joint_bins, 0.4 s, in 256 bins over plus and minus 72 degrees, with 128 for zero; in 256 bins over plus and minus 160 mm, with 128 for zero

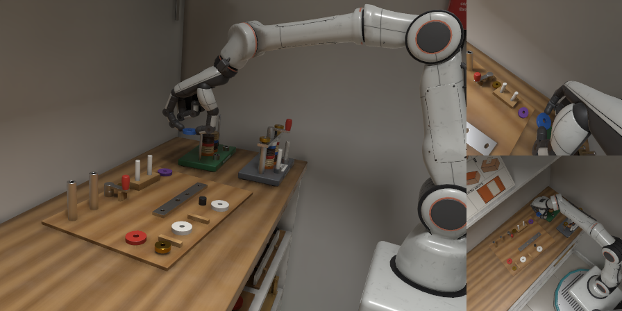R joints 1 11 91 -8 48 -21, 707 25 983, -1 -1 -100, 100 8 -1, 19, tips 24 39 154, 24 94 156, 9 64 89, -15 61 79, -31 60 72. Torso joints 363. Base. Camera 168 930 1276, 39 -87 -31, -90 -43 9

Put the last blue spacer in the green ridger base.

142 136 115 153 147 67 8 128 128 128 128 128 128 128 128 128 128 128 128 128 128 128 128 128 128 128
